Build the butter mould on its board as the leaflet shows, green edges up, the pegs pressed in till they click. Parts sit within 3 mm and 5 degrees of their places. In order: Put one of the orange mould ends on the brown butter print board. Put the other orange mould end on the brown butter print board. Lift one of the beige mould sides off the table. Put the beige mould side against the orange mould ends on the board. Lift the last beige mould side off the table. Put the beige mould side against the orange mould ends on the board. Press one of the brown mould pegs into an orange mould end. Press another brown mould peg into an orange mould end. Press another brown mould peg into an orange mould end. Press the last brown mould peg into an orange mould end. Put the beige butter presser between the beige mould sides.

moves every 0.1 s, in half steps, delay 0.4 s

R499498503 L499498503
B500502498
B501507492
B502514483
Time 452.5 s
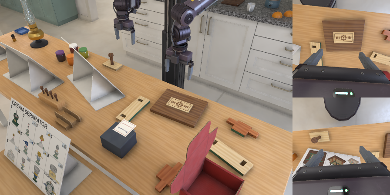C541 R462662566500600500579500439110e472633653 L530665479500600500579500439110e588567515

R503500501 B502521474
B503528467
B505534460
B506539453
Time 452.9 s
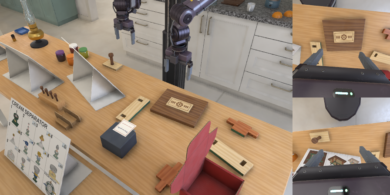C541 R462662566500600500578500438110e473633653 L528665478500600500578500438110e588567514

B506543447
L500498503 B507547442
B508550438
B509553435
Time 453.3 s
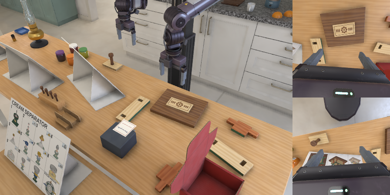C541 R465662564500600500569500428110e488633648 L519665468500600500569500428110e582567495

B509555433
B509556432
B509555432
B509554433
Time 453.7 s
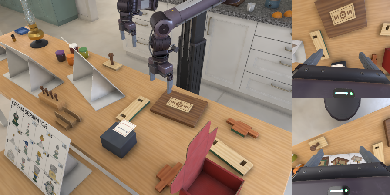C541 R467662561500600500557500418110e501633641 L506665457500600500557500418110e573567477

B508553436
B508551439
B507547442
B507543447
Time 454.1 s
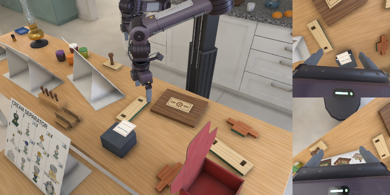C541 R470662556500600500538500408110e520633628 L486665447500600500538500408110e556567452

B506538453
B504532461
B503526468
B502520475
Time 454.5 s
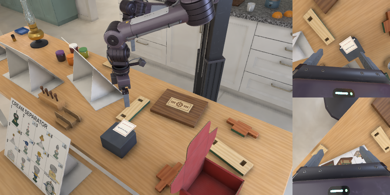C541 R471662551500600500520500402110e534633612 L466665441500600500520500402110e536567432

B502514483
B501507492
hold
hold
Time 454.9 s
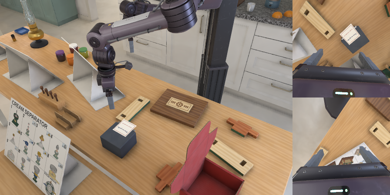C541 R471662549500600500509500400110e542633601 L454665440500600500509500400110e521567422

hold
hold
hold
hold
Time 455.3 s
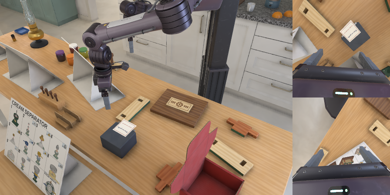C541 R471662548500600500507500400110e544633598 L451665439500600500507500400110e517567420

hold
hold
hold
L511504494498504498487
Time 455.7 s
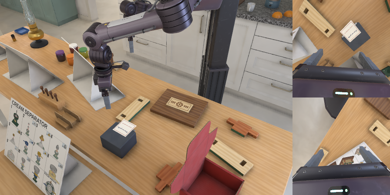C541 R471662548500600500507500400110e543633598 L452665440500600500507500400110e517567420

L522514482497508493500
L539528465496516489500
L554542449493524482500
L570552434492530478500
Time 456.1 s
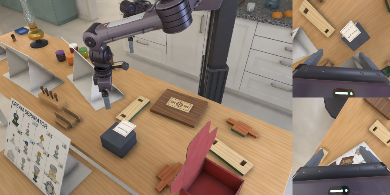C541 R471662548500600500507500400110e543633598 L452665439500600500506500400110e517567420

L577556427492534476500
L579558426490534476500
L577558425488534475500
L578558423490534476500
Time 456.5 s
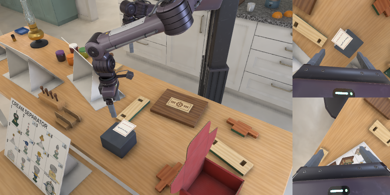C541 R472662548500600500507500400110e543633598 L461673430511599495492496400097e517569420

L578558423491534474500e480526519
L578558423490534476500
L574554422490534476500
L568550430490532478500
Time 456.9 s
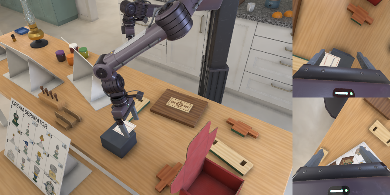C541 R471662548500600500507500400110e543633598 L478686412527595484465494407097e517573421

L558542442491526482500
L542528461494518487500
L526516479497512493500
L514506492498506498500
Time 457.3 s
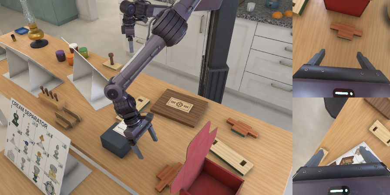C541 R471662548500600500507500400110e543633598 L494699395539587469441497419097e514580424

L504500499
hold
hold
hold
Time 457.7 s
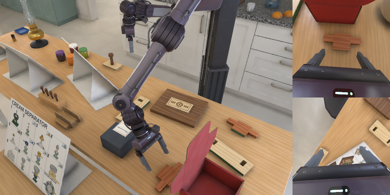C541 R471662548500600500507500400110e543633598 L502705387541582461431500427097e513587428

hold
L504496503
L505494505
hold
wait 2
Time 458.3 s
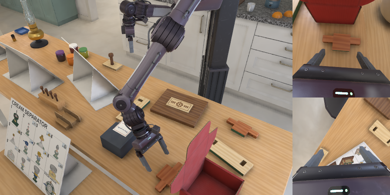C541 R471662548500600500507500400110e543633598 L502706386541582461431500427097e513587428

L507508497
L514522490498500500500
L521536484
L522542480
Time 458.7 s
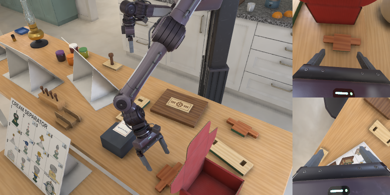C541 R471662548500600500507500400110e543633598 L503705387541582461431500427097e514586427

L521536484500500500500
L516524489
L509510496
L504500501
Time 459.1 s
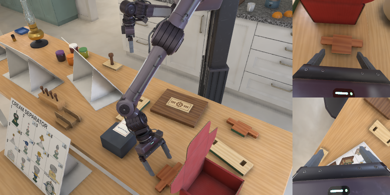C541 R471662548500600500507500400110e543633598 L506712384542582460431500427097e513591430

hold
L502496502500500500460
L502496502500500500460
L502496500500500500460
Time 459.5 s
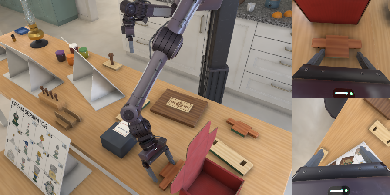C541 R471662548500600500507500400110e543633598 L508717381542582460431500427097e513599435

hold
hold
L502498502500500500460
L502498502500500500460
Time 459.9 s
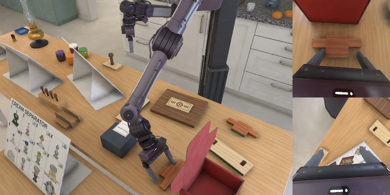C541 R471662548500600500507500400110e543633598 L508717381542582461431500427097e513599436

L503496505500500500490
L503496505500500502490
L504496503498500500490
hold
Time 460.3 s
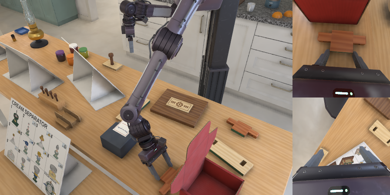C541 R471662548500600500507500400110e543633598 L508717381542582461432500427069e513599436

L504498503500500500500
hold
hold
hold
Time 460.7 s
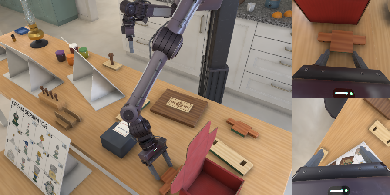C541 R471662548500600500507500400110e543633598 L508717381542582460431500427069e513599436

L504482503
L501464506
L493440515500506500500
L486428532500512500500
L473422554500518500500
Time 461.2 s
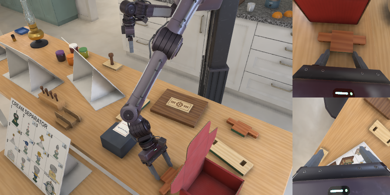C541 R471662548500600500507500400110e543633598 L508717381542582461432500427069e513599436

L461420574500526498500
L456420581500530498500
L456422581498530500500
L456424581498530500500
